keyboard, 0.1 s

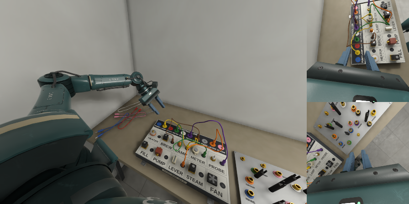R 381 349 9, 23 97 12, 44 1 -90, 22. L 37 356 450, 61 76 -23, -62 28 -73, 44. Base. Head 40 34. Camera 536, 0 56 83, 100 0 0

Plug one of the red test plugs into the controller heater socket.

L> a16 f6 w19 k3 q7 l2
